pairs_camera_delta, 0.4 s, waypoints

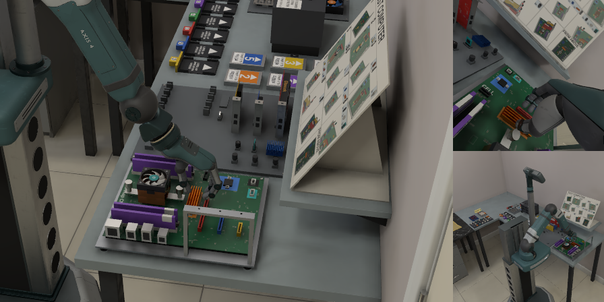R -62 82 1519, -2 80 60, 98 14 -16, 27, tips 16 26 124, 24 68 126, 6 68 125. Base. Camera 1040, 2 -80 -60

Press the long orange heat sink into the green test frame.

position x=+0 y=+2 z=-4 rotation rx=+0.0 ry=+0.5 rz=+0.2 grip=+1 thumb thumb_x=-1 thumb_y=-1 thumb_z=+0 index index_x=+0 index_y=+0 index_z=+0 middle middle_x=+0 middle_y=+0 middle_z=+0 | base forward=+1 left=+0 turn_left=-0.1
